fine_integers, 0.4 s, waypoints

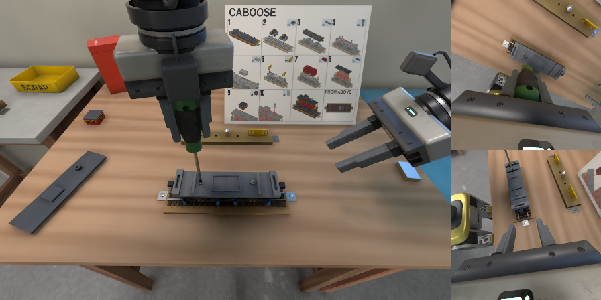R 339 -202 132, 3 71 -71, 100 -5 0, 43. L 327 50 200, 0 0 -100, 22 -98 0, 32. Base. Head 0 48. Camera 118 0 387, 67 0 -74, 0 -100 0
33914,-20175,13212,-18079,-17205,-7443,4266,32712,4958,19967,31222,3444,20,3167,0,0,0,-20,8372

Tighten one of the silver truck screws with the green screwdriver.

33975,-20136,13198,-18078,-17203,-7435,4266,32652,5094,19565,29310,-11355,-135,2185,-13,-1,1,-25,8365
